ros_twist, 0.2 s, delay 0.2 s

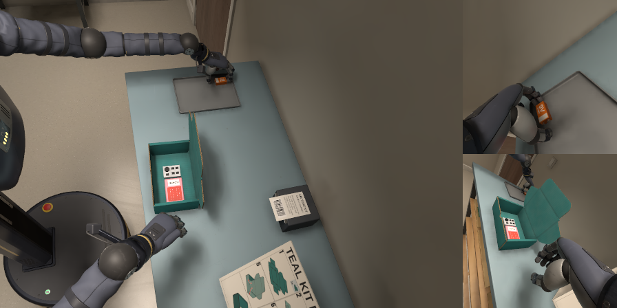R 434 -260 997, 15 4 -99, 74 66 14, 21, tips 15 29 125, 21 65 126, 4 65 126, -12 66 122, -27 68 109. L 740 342 884, 11 -1 -99, -99 -4 -11, 58, tips 15 -10 124, 24 -83 125, 6 -83 125, -10 -40 66, -21 -39 60. Camera 429 -511 1873, 24 45 -86, 96 -25 14

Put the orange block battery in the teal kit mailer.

right_twist: {linear: {x: 0.000, y: 0.000, z: 0.000}, angular: {x: 0.00, y: 0.00, z: 0.00}}
right_gripper: {position: 0.022}
right_thumb: {thumb_x: 0.000, thumb_y: 0.000, thumb_z: 0.000}
right_index: {index_x: 0.000, index_y: 0.000, index_z: 0.000}
right_middle: {middle_x: 0.000, middle_y: 0.000, middle_z: 0.000}
right_ring: {ring_x: 0.000, ring_y: 0.000, ring_z: 0.000}
right_little: {little_x: 0.000, little_y: 0.000, little_z: 0.000}
left_twist: {linear: {x: 0.000, y: 0.001, z: -0.001}, angular: {x: 0.00, y: 0.03, z: 0.00}}
left_gripper: {position: 0.058}
left_thumb: {thumb_x: 0.000, thumb_y: 0.000, thumb_z: 0.000}
left_index: {index_x: 0.000, index_y: 0.000, index_z: 0.000}
left_middle: {middle_x: 0.000, middle_y: 0.000, middle_z: 0.000}
left_ring: {ring_x: 0.000, ring_y: 0.000, ring_z: 0.000}
left_little: {little_x: 0.000, little_y: 0.000, little_z: 0.000}
